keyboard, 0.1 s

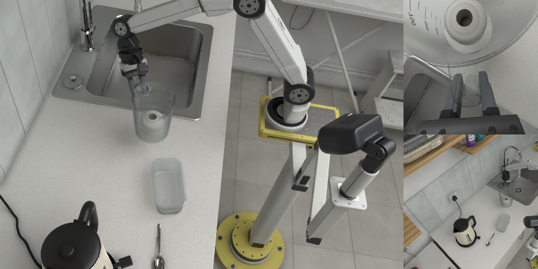R -73 859 824, 24 89 -38, -85 0 -53, 22. Camera 1941, 10 78 62, 99 -13 0

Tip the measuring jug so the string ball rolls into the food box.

> x22
